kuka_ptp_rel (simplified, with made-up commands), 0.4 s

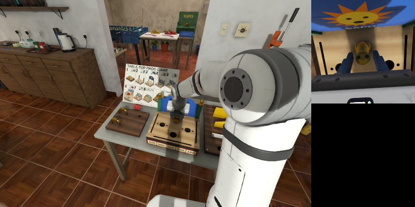R joints -17 12 118 -9 37 31, 526 122 87, 25 -2 -97, -11 -99 0, 49. Torso joints 365. Base. Camera 8 164 603, 76 12 -63, 16 -99 0

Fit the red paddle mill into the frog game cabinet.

PTP_REL {A1 -2.49, A2 -4.02, A3 -1.80, A4 0.22, A5 6.06, A6 1.64}
